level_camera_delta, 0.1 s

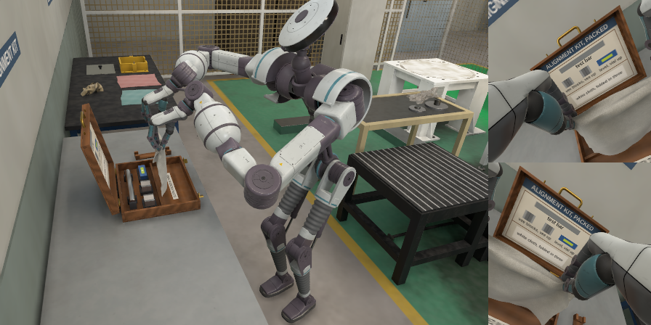R -371 677 1515, -16 99 -5, -93 -17 -33, 0, tips 22 48 153, 31 64 155, 5 58 153. L -298 676 1310, -17 98 -6, 92 18 34, 0, tips 18 -50 154, 30 -65 156, 5 -64 154. Base. Camera 950, 2 49 87, 100 -4 0

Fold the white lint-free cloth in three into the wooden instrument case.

R502536498501500499500t505536483i496472487m501492495 L503530498500500499500t508461482i498529487m501511494 B500500500
